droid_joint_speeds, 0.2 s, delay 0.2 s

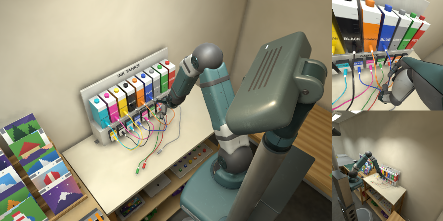R joints 19 35 123 -6 39, 536 -132 151, 10 37 -92, 62 -75 -23, 14, tips 17 27 107, 17 67 108, 6 44 75. Torso joints 788. Base. Camera -110 531 1197, 46 -50 -74, -73 -68 1

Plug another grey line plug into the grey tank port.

[-0.09, 0.09, 0.18, -0.36, -0.59, 0.86, 0.000, 0.000, 0.000, 0.000, 0.000, 0.000, 0.000, 0.000, 0.000, 0.000, 0.000, 0.000, 0.00]
